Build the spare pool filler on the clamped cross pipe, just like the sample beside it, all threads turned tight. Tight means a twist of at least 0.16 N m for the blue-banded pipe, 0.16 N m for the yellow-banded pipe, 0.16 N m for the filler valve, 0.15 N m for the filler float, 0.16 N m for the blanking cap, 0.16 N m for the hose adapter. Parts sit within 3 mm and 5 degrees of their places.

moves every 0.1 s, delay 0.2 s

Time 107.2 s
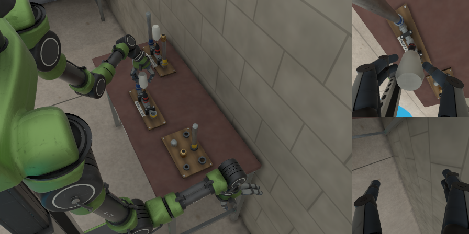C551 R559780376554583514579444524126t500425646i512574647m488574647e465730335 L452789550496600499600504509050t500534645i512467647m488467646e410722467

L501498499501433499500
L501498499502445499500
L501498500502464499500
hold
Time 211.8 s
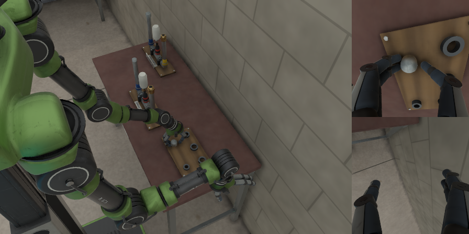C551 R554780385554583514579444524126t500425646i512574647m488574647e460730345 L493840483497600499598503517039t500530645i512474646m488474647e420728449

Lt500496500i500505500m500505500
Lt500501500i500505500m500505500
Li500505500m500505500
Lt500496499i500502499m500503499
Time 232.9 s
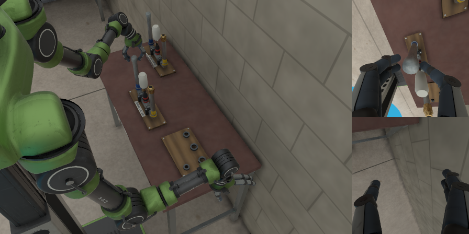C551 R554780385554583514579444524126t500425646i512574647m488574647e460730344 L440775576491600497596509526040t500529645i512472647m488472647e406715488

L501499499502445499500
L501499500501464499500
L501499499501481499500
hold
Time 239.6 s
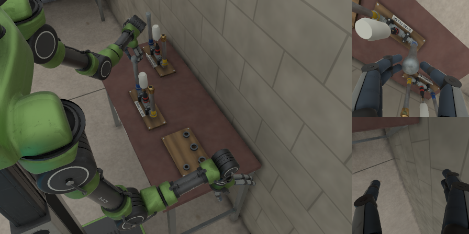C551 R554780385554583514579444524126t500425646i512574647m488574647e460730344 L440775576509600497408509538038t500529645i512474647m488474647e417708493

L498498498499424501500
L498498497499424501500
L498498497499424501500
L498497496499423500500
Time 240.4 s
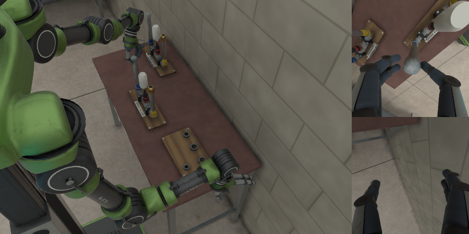C551 R554780385554583514579444524126t500425646i512574647m488574647e460730344 L440776577502600509474509404041t500530646i512472647m488472647e417686512

L499498496499424499500
L499499496500424499500
L500498497500424499500
L500499497500424499500
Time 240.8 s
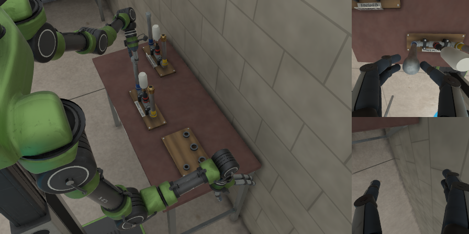C551 R554780385554583514579444524126t500425646i512574647m488574647e460730344 L440775576495600507554509416040t500529646i512472647m488472647e410700504

L500498497500424499500
L500499497500424499500
L500499498500424499500
L500499498500424499500
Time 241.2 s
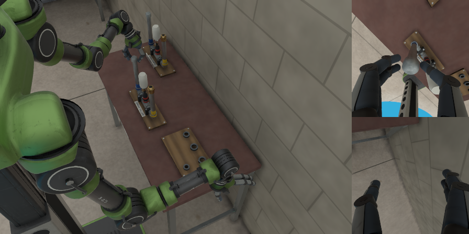C551 R554780385554583514579444524126t500425646i512574647m488574647e460730344 L440775576491600501598509485040t500529646i512472647m488472647e406712492

L500499499501426499500
L500499499501434499500
L501499499502445499500
L501498499502464499500
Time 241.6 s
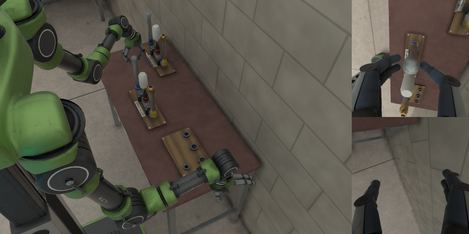C551 R554780385554583514579444524126t500425646i512574647m488574647e460730344 L439775576493600494577509563040t500529646i512472647m488472647e406718484

L501499499501480500500
L500498499
hold
L499499498500500500500
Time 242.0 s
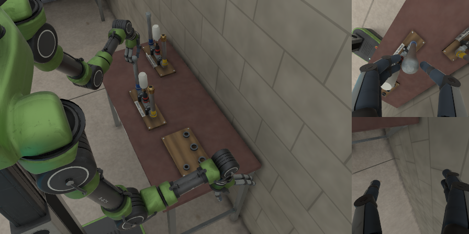C551 R554780385554583514579444524126t500425646i512574647m488574647e460730344 L440775576496600493546508588040t500529646i512472647m488472647e407719482

hold
Lt500495500i500505500m500505500
hold
Lt500495500i500505500m500505500
Lt500499500i500505500m500505500
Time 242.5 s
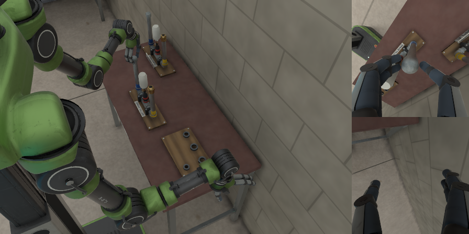C551 R554780385554583514579444524126t500425646i512574647m488574647e460730344 L440775576496600493546508589034t500526646i512475647m488475647e407719482

Li500505500m500505500
Li500501500m500502500
L500499498500507500500t500489497i500506498m500506498
L500500498500520500500t500479492i500513495m500513495
L500500498500537500500t500472488i500519493m500519493
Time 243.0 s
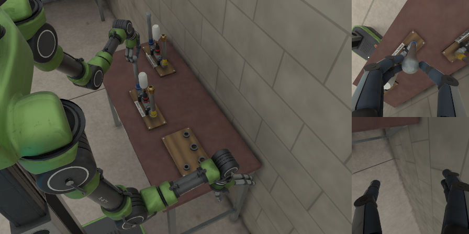C551 R554780385554583514579444524126t500425646i512574647m488574647e460730344 L440775576496600493547508588030t500526646i512478647m488478647e407719482

L500499498500553500500t500474489i500519493
L499499497500564500500
L499499497500570499500i500519493
L499498497500573499500
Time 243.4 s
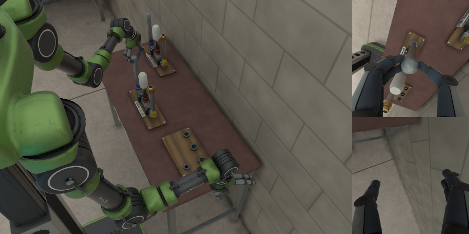C551 R554780385554583514580444524126t500425646i512574647m488574647e460730344 L440775576492600496587509548026t500523645i512479646m488480646e406717485

L499498497500574499500
L499498498500574499500
L499499498499574499500
L499498499499569499500
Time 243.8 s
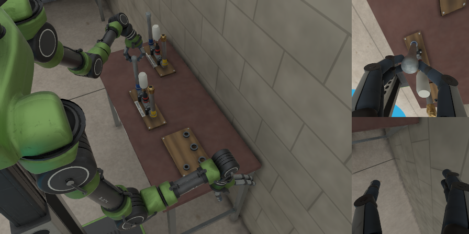C551 R554780385554583514580444524126t500425646i512574647m488574647e460730344 L440775576491600502598509480026t500523645i512479646m488481646e407710494

L500498500499561499500i500521492m500514495
L501498502500546499500i500523491m500510496
L503497503500528499500i500522493m500510496
L504497503
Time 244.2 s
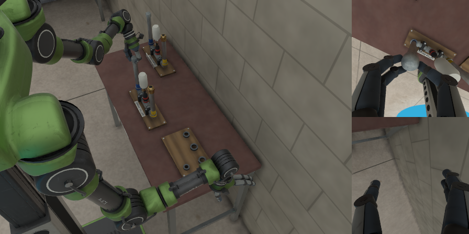C551 R553780385554583514579444524126t500425646i512574647m488574647e460730344 L438776574494600506563508423021t500521644i512476647m488489644e409701503

hold
hold
hold
Lt500483494i500517495m500505498
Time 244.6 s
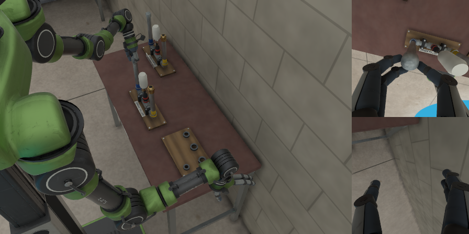C551 R553780385554583514579444524126t500425646i512574647m488574647e460730344 L438776574495600506555507417020t500520644i512476647m488490643e410699504

Lt500494498i500506498m500502499
Lt500501500i500499500m500499500
Lt500502500i500498500m500498500
Lt500503500i500497500m500496500
L506496503501500499500t500504500i500496500m500495500
R501501499 L505489502501491499500t500514501i500489500m500478502
L502482496500480500500t500525501i500482500m500468501
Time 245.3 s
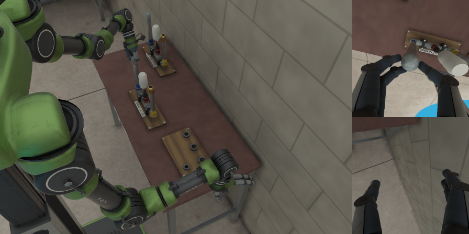C551 R554780385554583514579444524126t500425646i512574647m488574647e460730344 L439775575496600506554507416030t500525644i512472647m488484644e411699505

L496475484500468500500t500528501i500478500m500459499
L490472471499460499500t500517500i500485499m500475500
L484473456499457498500t500506500i500492499m500491500
L480475445499456497500m500502501
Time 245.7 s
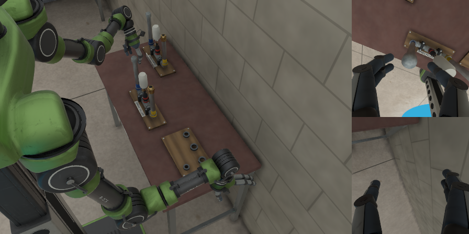C551 R554780385554583514580444524126t500425646i512574647m488574647e460730344 L439769573494600505576507435085t500552646i512452647m488447646e408708497

L478478437499456498500m500504501
L477480434499457498500
L479482438499460499500
L481485446499466499500
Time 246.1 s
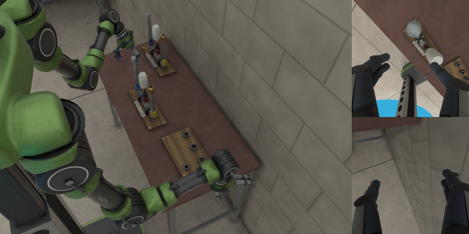C551 R554780385554583514579444524126t500425646i512574647m488574647e460730344 L433762555495600502597505478085t500552646i512450647m488449647e400723475

L487489462499476500500
L492494478
hold
hold
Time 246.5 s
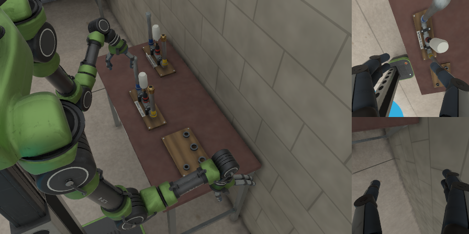C551 R554780385554583514579444524126t500425646i512574647m488574647e460730344 L428758541496600500600504508085t500552646i512450647m488449647e397730459

hold
hold
L500499498
hold
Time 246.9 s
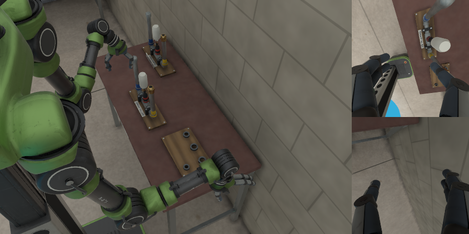C551 R554780385554583514579444524126t500425646i512574647m488574647e460730344 L427758541496600499599504510085t500552646i512450647m488449647e397730459

hold
hold
hold
hold
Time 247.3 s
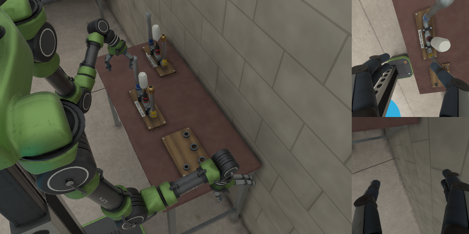C551 R554780385554583514579444524126t500425646i512574647m488574647e460730344 L428758540496600499599505510085t500552646i512450647m488449647e397730459

hold
hold
hold
hold
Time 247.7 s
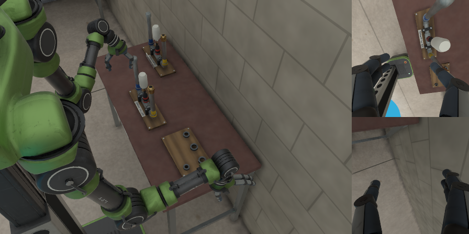C551 R554780385554583514579444524126t500425646i512574647m488574647e460730344 L428758540496600499599505510085t500552646i512450647m488449647e397730459

done
